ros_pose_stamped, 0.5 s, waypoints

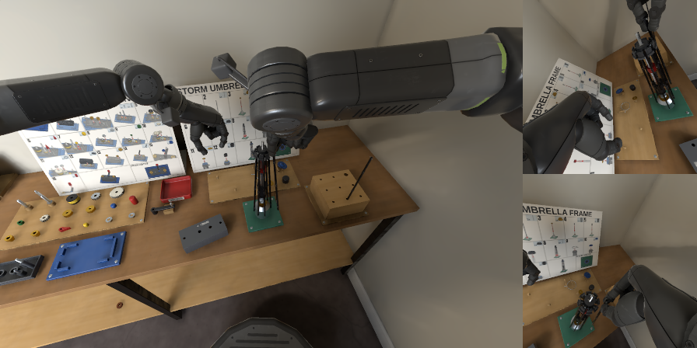R 455 -22 291, 14 21 -97, 81 -59 -1, 0, tips 15 36 124, 17 51 125, 6 44 67, -10 42 59, -21 40 54. L 537 140 222, 0 0 -100, -57 82 0, 20, tips 15 -22 124, 15 -71 125, 6 -44 75, -10 -41 66, -21 -39 59. Base. Head 1 44. Camera 111 3 593, 67 1 -74, 2 -100 0
right_pose: {position: {x: 0.4553, y: -0.0219, z: 0.2915}, orientation: {x: -0.884, y: -0.450, z: -0.112, w: 0.061}}
right_gripper: {position: 0.0000}
right_thumb: {thumb_x: 0.0150, thumb_y: 0.0364, thumb_z: 0.1242}
right_index: {index_x: 0.0167, index_y: 0.0507, index_z: 0.1253}
right_middle: {middle_x: 0.0063, middle_y: 0.0437, middle_z: 0.0666}
right_ring: {ring_x: -0.0101, ring_y: 0.0418, ring_z: 0.0594}
right_little: {little_x: -0.0213, little_y: 0.0404, little_z: 0.0537}
left_pose: {position: {x: 0.5374, y: 0.1400, z: 0.2222}, orientation: {x: 0.298, y: -0.955, z: 0.002, w: 0.000}}
left_gripper: {position: 0.0204}
left_thumb: {thumb_x: 0.0151, thumb_y: -0.0221, thumb_z: 0.1244}
left_index: {index_x: 0.0153, index_y: -0.0713, index_z: 0.1255}
left_middle: {middle_x: 0.0063, middle_y: -0.0435, middle_z: 0.0746}
left_ring: {ring_x: -0.0096, ring_y: -0.0405, ring_z: 0.0663}
left_little: {little_x: -0.0208, little_y: -0.0394, little_z: 0.0592}
base: {forward: 0.0000, left: 0.0000, turn_left: 0.000}
head: {pan: 0.020, tilt: 0.766}

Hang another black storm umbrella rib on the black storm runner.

right_pose: {position: {x: 0.4555, y: -0.0216, z: 0.2918}, orientation: {x: -0.884, y: -0.448, z: -0.110, w: 0.074}}
right_thumb: {thumb_x: 0.0160, thumb_y: 0.0435, thumb_z: 0.1219}
right_index: {index_x: 0.0169, index_y: 0.0501, index_z: 0.1241}
right_middle: {middle_x: 0.0063, middle_y: 0.0437, middle_z: 0.0680}
right_ring: {ring_x: -0.0103, ring_y: 0.0420, ring_z: 0.0593}
right_little: {little_x: -0.0213, little_y: 0.0403, little_z: 0.0551}
left_pose: {position: {x: 0.5371, y: 0.1403, z: 0.2225}, orientation: {x: 0.298, y: -0.955, z: 0.002, w: 0.000}}
left_gripper: {position: 0.0203}
left_thumb: {thumb_x: 0.0151, thumb_y: -0.0217, thumb_z: 0.1245}
left_index: {index_x: 0.0146, index_y: -0.0714, index_z: 0.1256}
left_middle: {middle_x: 0.0062, middle_y: -0.0429, middle_z: 0.0742}
left_ring: {ring_x: -0.0097, ring_y: -0.0406, ring_z: 0.0658}
left_little: {little_x: -0.0214, little_y: -0.0395, little_z: 0.0593}
base: {forward: 0.0001, left: 0.0001, turn_left: 0.000}
head: {pan: 0.017, tilt: 0.765}
